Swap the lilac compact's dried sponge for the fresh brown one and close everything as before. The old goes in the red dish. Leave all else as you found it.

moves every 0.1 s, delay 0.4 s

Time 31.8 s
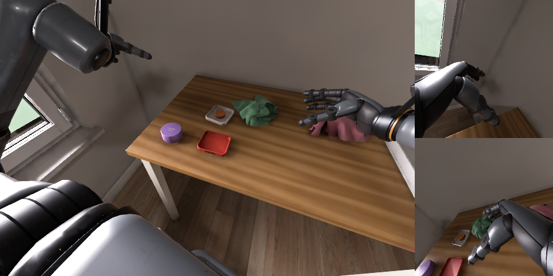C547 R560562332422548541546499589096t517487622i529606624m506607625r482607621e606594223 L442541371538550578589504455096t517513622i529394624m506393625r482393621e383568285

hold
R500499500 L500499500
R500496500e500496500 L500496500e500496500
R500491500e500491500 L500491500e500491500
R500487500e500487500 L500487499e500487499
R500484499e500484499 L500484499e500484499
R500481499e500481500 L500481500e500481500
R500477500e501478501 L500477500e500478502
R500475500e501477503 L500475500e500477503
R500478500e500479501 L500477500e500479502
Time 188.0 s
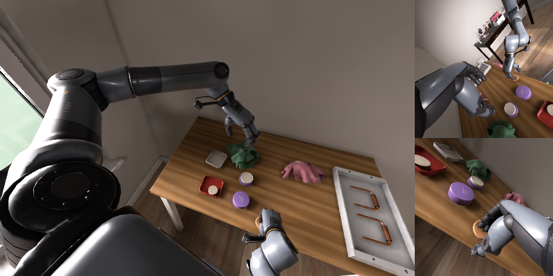C547 R552677294504600509536490593041t517501623i524558625m506558625r488533568e560621179 L527605348519598495427517566065t516494623i527413625m506412624r487460567e424550332

R497501493513500496500
R497502494513500496500
R497502494513500495500
R497503494512499495500
R498503495512499496500
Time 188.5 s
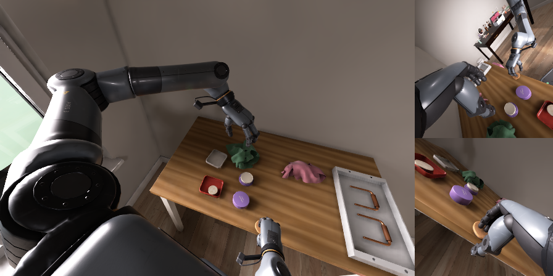C547 R551677290512594531534467588041t517501623i524558625m506558625r488533568e553618169 L527605348519598495427517566065t516494623i527413625m506412624r487460567e424550332

R499502496513500496500
R499502496513500496500
R499502496513499496500
R498502496512499496500
R498502496511500496500
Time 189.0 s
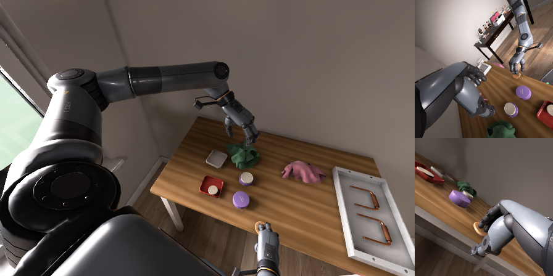C547 R550678288520583551529445578041t517501623i524558625m506558625r488533568e560616168 L527605348519598495427517566065t516494623i527413625m506412624r487460567e424550332

R498501497509500497500
R499500499507500498500
R499500500
R500500500501500499500
hold
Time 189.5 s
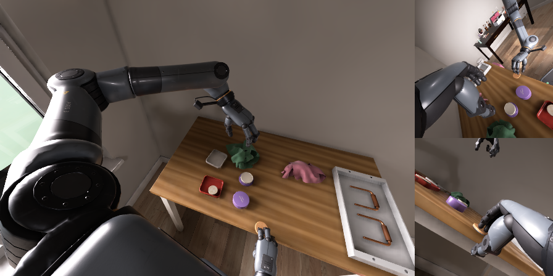C547 R549678286526568569524427564041t517501623i524558625m506558625r488533568e566617173 L527605348519598495427517566065t516494623i527413625m506412624r487460567e424550332

hold
hold
R501500503
R501500506
R502501507
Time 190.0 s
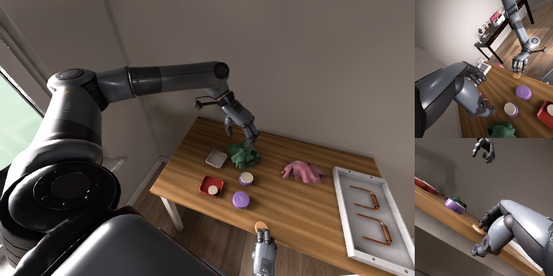C547 R549678286527564572522423560041t517501623i524558625m506558625r488533568e566617174 L527605349519598495427517566065t516494623i527413625m506412624r487460567e424550332

R502502505
R501503503
R500503501
R500502500
hold
R500501500
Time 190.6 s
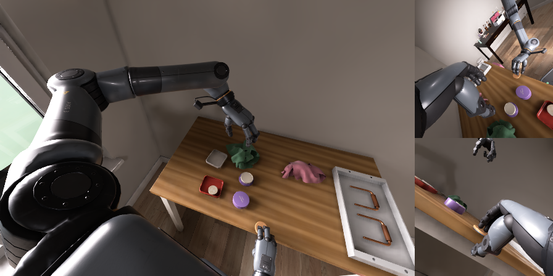C547 R550679289527564572522423560041t517501623i524558625m506558625r488533568e566618176 L527605348519598495427517566065t516494623i527413625m506412624r487460567e424550332

hold
hold
R499500498
R499500497
R499501496
R498501495
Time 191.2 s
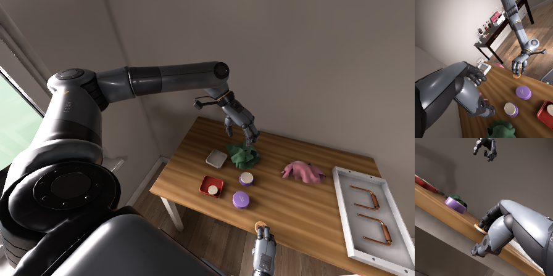C547 R550680289527564572522423560041t517501623i524558625m506558625r488533568e566618176 L527605349519598495427517566065t516494623i527413625m506412624r487460567e424550332

R498500495
R498500495
hold
hold
hold
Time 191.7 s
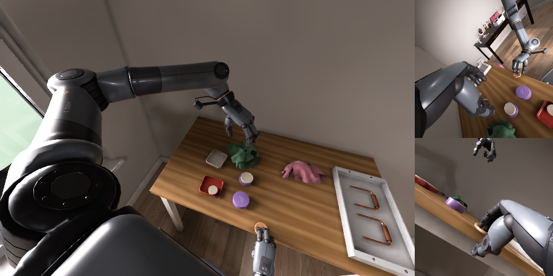C547 R549680287527564572522423560042t517501623i525559625m506559625r488533568e566618175 L527605348519598495427517566065t516494623i527413625m506412624r487460567e424550332

R500500498
R499500497
R499500497
R499500498
hold
hold
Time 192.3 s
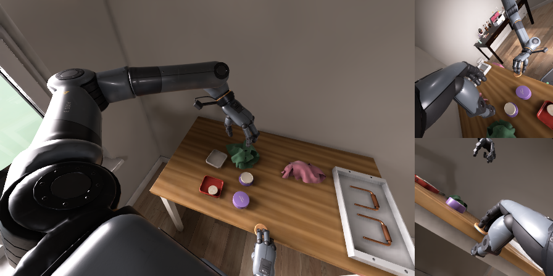C547 R549680286527564572522423560042t517500623i525559625m506559625r488533568e566617174 L527605348519598495427517566065t516494623i527413625m506412624r487460567e424550332

hold
Rt499513500
Rt496510501
Rt496510501
Rt498508500
Rt500509500
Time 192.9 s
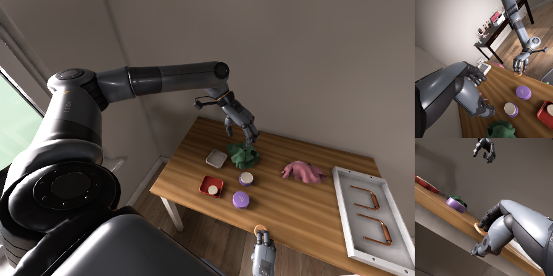C547 R548680285527564572522423560042t517501623i525559625m506559625r488533568e566617174 L527605348519598495427517566065t516494623i527413625m506412624r487460567e424550332

Rt501509500
Rt501507500
Rt501507500
Rt501506500
Rt501506500
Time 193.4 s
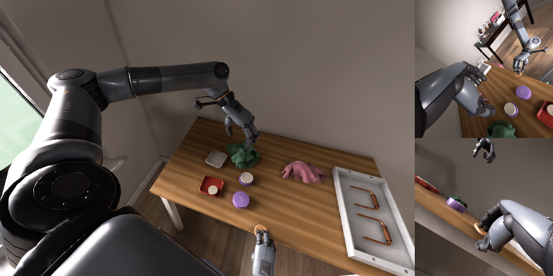C547 R548680285527564572522423560026t513516624i525559625m506559625r488533568e566617174 L527605348519598495427517566065t516494623i527413625m506412624r487460567e424550332

Rt501506500
Rt501506500
Rt501506500
Rt501507499
hold
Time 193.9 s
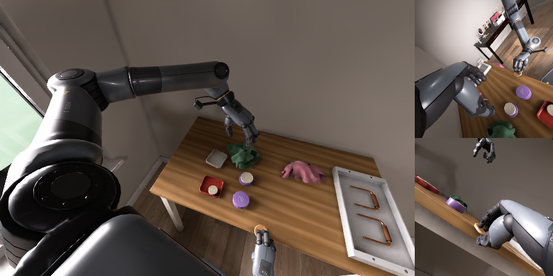C547 R548680285527564572522423560017t515526624i525559625m506559625r488533568e566617174 L527605348519598495427517566065t516494623i527413625m506412624r487460567e424550332

hold
hold
hold
hold
Rt501504500i500497500m500497500
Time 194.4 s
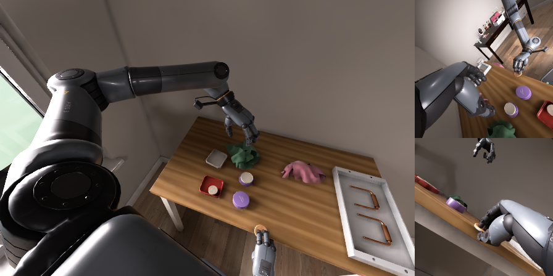C547 R548680285527564572522423560008t516534624i525559625m506559625r488533568e566617174 L527605348519598495427517566065t516494623i527413625m506412624r487460567e424550332

hold
hold
Rt500502500i500497499m500497499
hold
hold
hold
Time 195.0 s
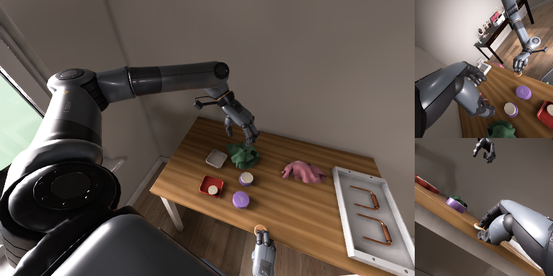C547 R548680285527564572522423560005t517537624i524558626m506558626r488533568e566617174 L527605349519598495427517566065t516494623i527413625m506412624r487460567e424550332

hold
hold
R500500500497500502500
R500498500493500503500e495497490
R501496501489500504500
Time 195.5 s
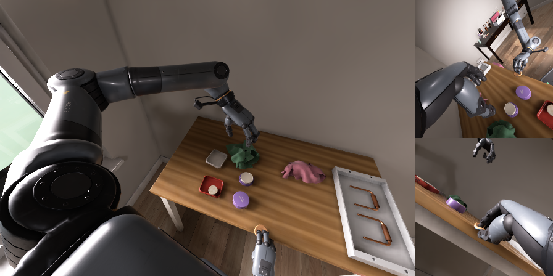C547 R548680285527564572522423560003t517538624i524557625m506558626r488533568e566617174 L527605348519598495427517566065t516494623i527413625m506412624r487460567e424550332

R502494503487500505500
R502494504486501505500
R502493506486501505500
R503492508486500505500
R504490509486500505500
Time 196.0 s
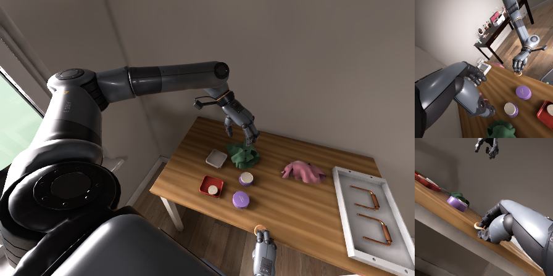C547 R549679285524574563526432569003t517538624i524557625m506557626r488533568e563615169 L527605348519598495427517566065t516494623i527413625m506412624r487460567e424550332

R505489511486500505500
R506488512486500505500
R506486514485500505500
R506484516485500505500
R506483517485500505500
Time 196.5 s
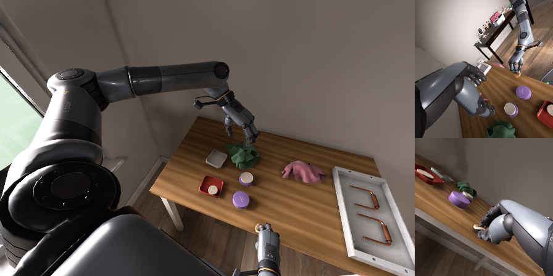C547 R550675288515590542532456584002t517538624i524557625m506556625r488533568e546616166 L527605349519598495427517566065t516494623i527413625m506412624r487460567e423550332

R506483517485500505500
R503486514488499504500
R502490509492499503500
R502494504
hold
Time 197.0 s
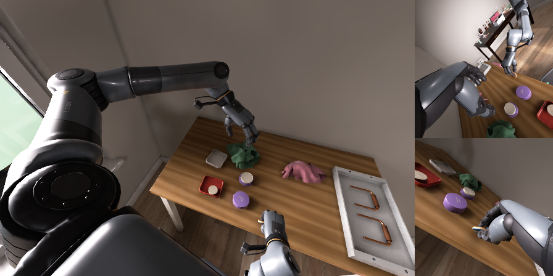C547 R553667296506598517535482592002t517538624i524557625m506556625r488533568e552622179 L527605348518598495427517566065t516494623i527413625m506412624r487460567e423550332

hold
R500500500
hold
hold
R501492502497496499500 L490502505500496501500
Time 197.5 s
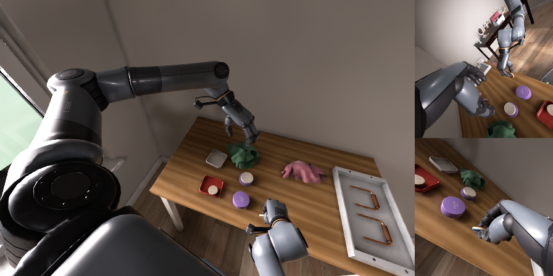C547 R554663299502600507535493593002t517538624i524557625m506556625r488533568e554624185 L527605349519598495427517566065t516494623i527413625m506412624r487460567e423550332

R501484504494490498500e520501514 L479503511500490503500
R499482510492484497500 L467505517499484504500
R498485517490480496500 L458508521499479504500e470483480
R496490524489478496500 L456512522499476505500e471481478
R495496528488477496500 L458516521499475505500
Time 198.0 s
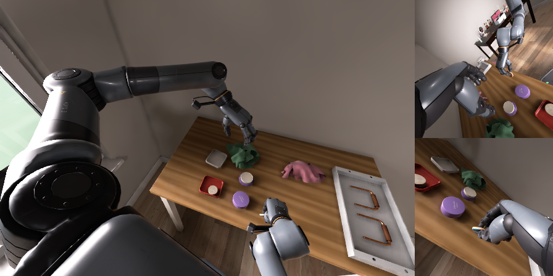C547 R554660300503600503528496596002t517538624i524557625m506556625r488533568e558624188 L523606351517598496422516561065t516494623i527413625m506412624r487460567e420549330

R494500530488477496500 L462521517499475506500
R494501531488478496500 L466526514499475506500
R494502530489478496500 L470530511500475506500
R494502530489478497500 L473530509500476506500
R494502529489478497500 L480524506500481504500
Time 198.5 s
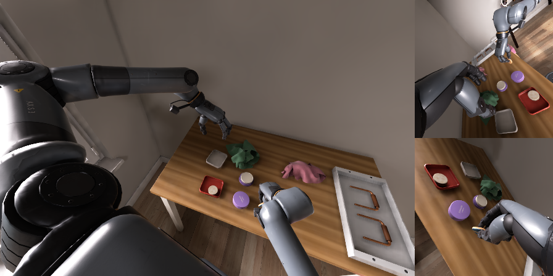C547 R552656312513598486489516598002t517538624i524557625m506556625r488533568e571623212 L501614362509600500403509521065t516494623i527413625m506412624r487460567e406541319

R493501529489478496500e506476550 L486516504500487502500
R493502529489478496500e509467552 L493509502500493501500
R494503529489478496500e506462552
R494504530489478496500e491464549 L500500500500500501500
R494505529490480497500e476469544
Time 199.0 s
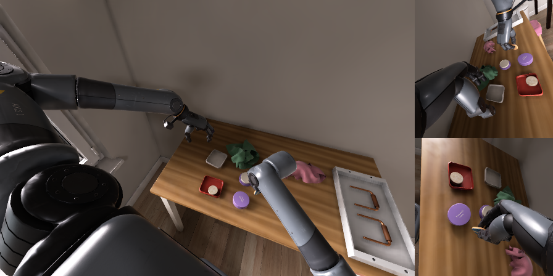C547 R549657328529592474453538579002t517538624i524557625m506556625r488533568e575613240 L488627366501600500401501483065t516494623i527413625m506412624r487460567e401539314

R494507524493484498500
R496508516495489498500 L499500500
R498506508498494499500
R500502503
hold
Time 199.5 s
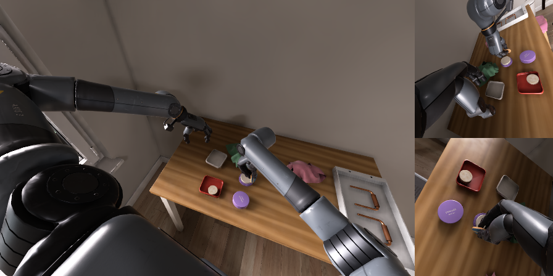C547 R546659343546584471431554548002t517538624i524557625m506556625r488533568e568595264 L487628367500600500402500481065t516494623i527413625m506412624r487460567e401539314

R501500500500500500500
hold
hold
hold
hold
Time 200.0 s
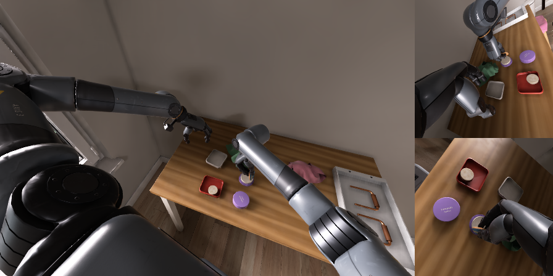C547 R546661346548583471429556543002t517538624i524557625m506556625r488533568e563592268 L487628367500600500402500481065t516494623i527413625m506412624r487460567e401539314

R500503501
R500506503e496494505
R499507503e497493505
R499506502e499496503
R499505501e500497501
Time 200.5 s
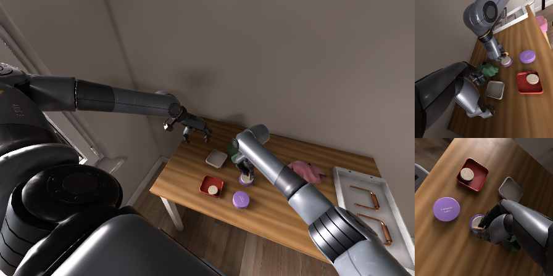C547 R546662346548583471429556543002t517538624i524557625m506556625r488533568e563592268 L487628367500600500402500481065t516494623i527413625m506412624r487460567e401539314

R499504500501500501500e501498501
R498504501501500502500e501497501
R497504501501500502500e502498501
R497503502502500503500
R498503502502500504500
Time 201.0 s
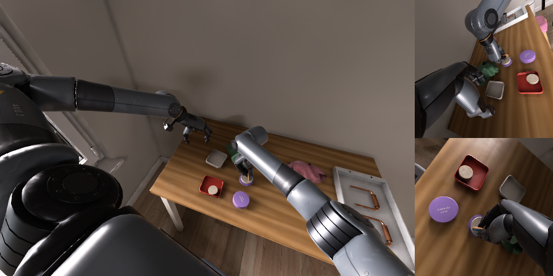C547 R545665347548583472429555543002t517538624i524557625m506556625r488533568e562590270 L487628367500600500402500481065t516494623i527413625m506412624r487460567e401540314

R498504501503500504500
R499503501503500504500
R500502500502500504500
R499501500
hold
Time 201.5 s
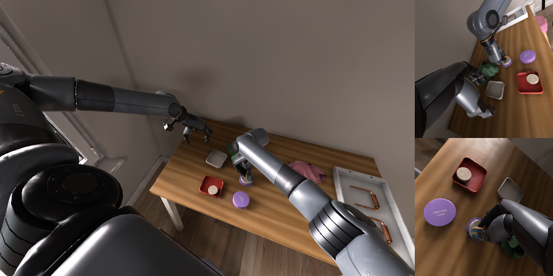C547 R543667348543587475426550545002t517538624i524557625m506556625r488533568e564590269 L487628367500600500402500481065t516494623i527413625m506412624r487460567e401539314

hold
hold
hold
R501502499502500503500
R501503498504500506500
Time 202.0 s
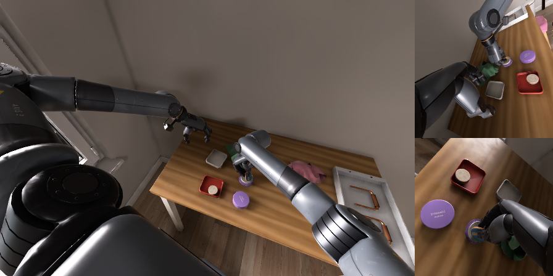C547 R543668348540589476424546546002t517538624i524557625m506556625r488533568e565591268 L487628367500600500402500481065t516494623i527413625m506412624r487460567e401539314

R502503498505500509500
R502502498506500511500
R502502498506500511500
R501503499506500511500
R501503500506500511500
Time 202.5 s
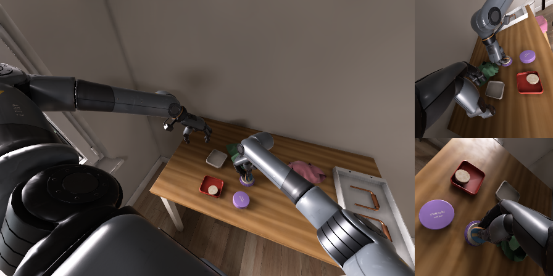C547 R543668348533592481421538548002t517538624i524557625m506556625r488533568e569594265 L487628367500600500402500481065t516494623i527413625m506412624r487460567e401539314

R501502499506500510500
R501501499505500508500
R501501499504500506500
R500501500502500504500
hold
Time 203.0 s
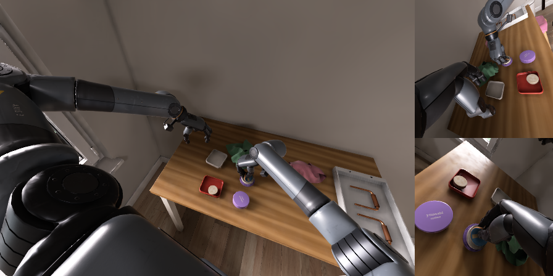C547 R543670348513599492415516551002t517538624i524557625m506556625r488533568e576599258 L487628367500600500402500481065t516494623i527413625m506412624r487460567e401539314

L500500500
hold
R500500499
hold
Ri500502500m500503500
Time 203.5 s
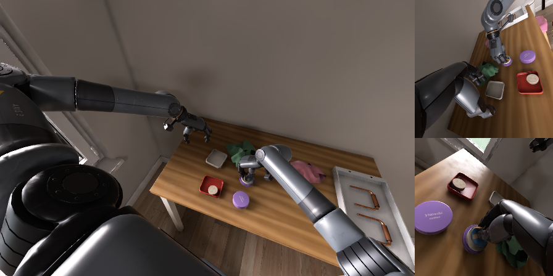C547 R543670348508600496415509551002t517538624i524557625m506556625r488533568e577600256 L487628367500600500402500481065t516494623i527413625m506412624r487460567e401539314

hold
Ri500502500
Ri500502500m500502500
Ri500502500m500502500
Ri500502500m500502500
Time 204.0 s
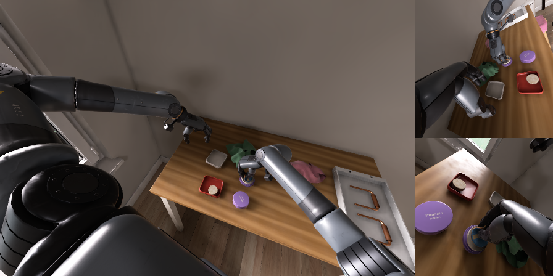C547 R543670348508600495415509551004t517538624i524558625m506558625r488533568e577600256 L487628367500600500402500481065t516494623i527413625m506412624r487460567e401539314

Ri500502500m500502500
Ri500502500m500502500
Ri500502500m500502500
Ri500502500m500502500
Ri500502500m500502500
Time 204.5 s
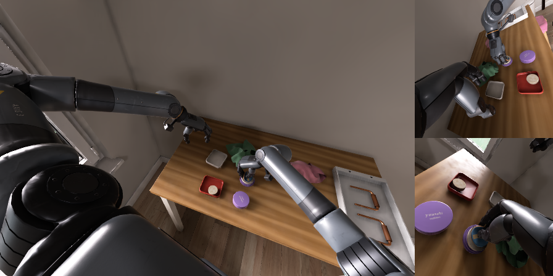C547 R543670348508600495415509551006t517539624i525561625m506561625r488533568e577600256 L487628367500600500402500481065t516494623i527413625m506412624r487460567e401539314

Ri500502500m500502500
Ri500502500m500502500
Ri500502500m500502500
Ri500502500m500502500
Ri500502500m500502500
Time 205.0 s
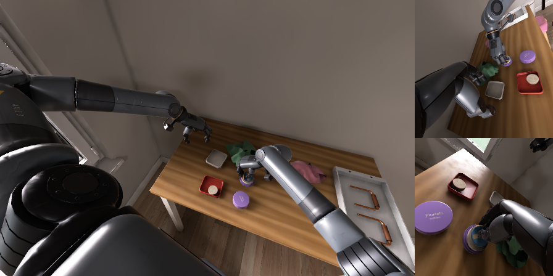C547 R543670348508600495415509551009t517539624i525564625m506564625r488533568e577600256 L487628367500600500402500481065t516494623i527413625m506412624r487460567e401539314

Ri500502500m500502499
Ri500502500m500502499
Ri501514500m500514500
Ri501514500m500515500
Ri501513499m500513500
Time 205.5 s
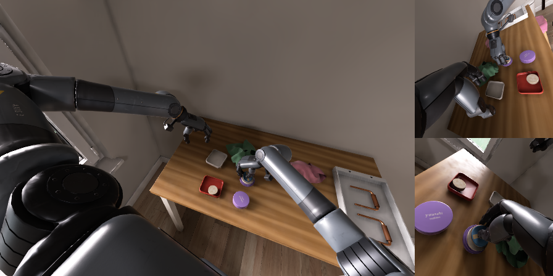C547 R543670348508600495415509551012t517539624i525567625m506567625r488533568e577600256 L487628367500600500402500481065t516494623i527413625m506412624r487460567e401539314

R500499500
hold
R500499500
R500499500
R500498500
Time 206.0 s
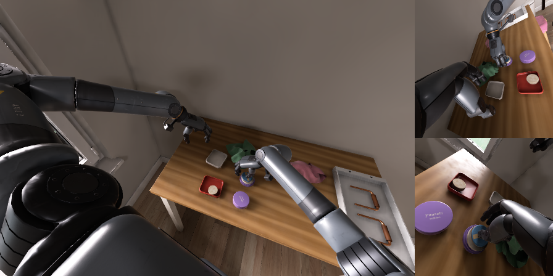C547 R543670348508600495415509551028t517539624i527582625m506583625r488533568e577600256 L487628367500600500402500481065t516494623i527413625m506412624r487460567e401539314

R500497500
R501497500
R501498499
R500499499
hold
hold
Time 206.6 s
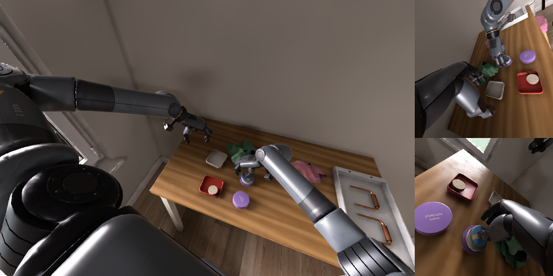C547 R543669348508600495415509551028t517539624i527583624m506583625r488533568e577600256 L487628367500600500402500481065t516494623i527413625m506412624r487460567e401539314

R501500501498500497500
R502501501497500494500
R502502501496500493500
R502501500496500494500
R503501499498500496500
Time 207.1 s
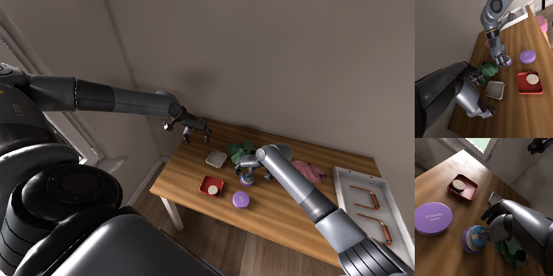C547 R543669348509599494415511551028t517539624i527583624m506583625r488533568e577600256 L487628367500600500402500481065t516494623i527413625m506412624r487460567e401539314

R504501498
R504500498
R503500498
R502500498
R502499499
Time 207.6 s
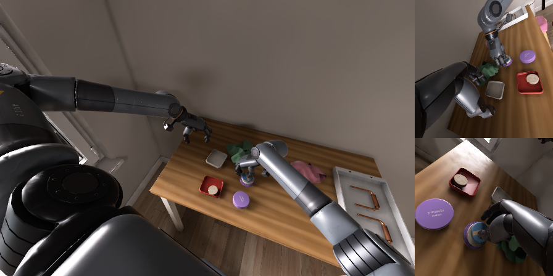C547 R545670347518598489416521550028t517539624i527583624m506583625r488533568e576598259 L487628367500600500402500481065t516494623i527413625m506412624r487460567e401539314

R502499499
R502499499
hold
hold
R499497500
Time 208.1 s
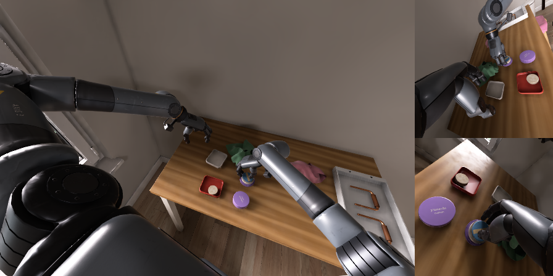C547 R547669347518598490416520550028t517539624i527583624m506583625r488533568e577598258 L487628367500600500402500481065t516494623i527413625m506412624r487460567e401539314

R497493501
R497490501
R498490501
R500494501
R500497500
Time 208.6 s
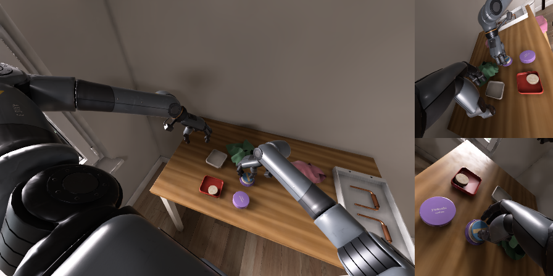C547 R546668347518598490416520550028t517539624i527583624m506583625r488533568e577598258 L487628367500600500402500481065t516494623i527413625m506412624r487460567e401539314

hold
R500500500
hold
hold
R501488497
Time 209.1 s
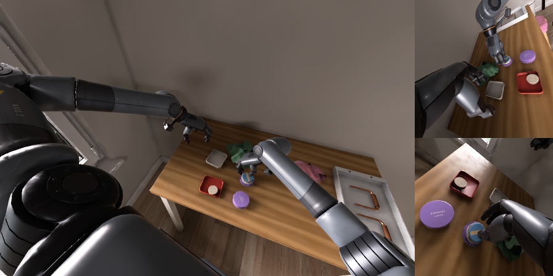C547 R546665347518598490416520550028t517539624i527583624m506583625r488533568e578598258 L487628367500600500402500481065t516494623i527413625m506412624r487460567e401539314

R501475495499501500500
R500468491495506504500
R498468488490511508500
R496476488486515511500
R496484489484517513500e503497500
R495490489483518514500
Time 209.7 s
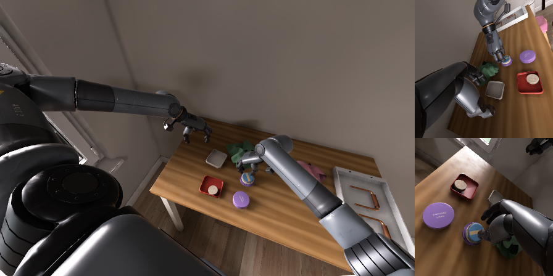C547 R546658346517598488417521551028t517539624i527583624m506583625r488533568e582597256 L487628367500600500402500481065t516494623i527413625m506412624r487460567e401539314

R496492489482518514500
R495493489482517514500
R496493490482517514500
R497492490482517513500
R498491490481516513500
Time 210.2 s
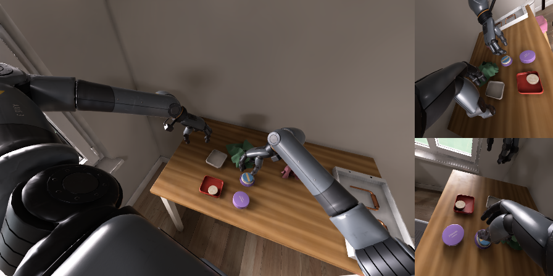C547 R543648338487591461430520569028t517539624i527583624m506583625r488533568e583597255 L487628367500600500402500481065t516494623i527413625m506412624r487460567e401540314

R499491491481515514500
R500490491480515514500
R500489491480514513500
R501488492480513513500
R503488492479513514500
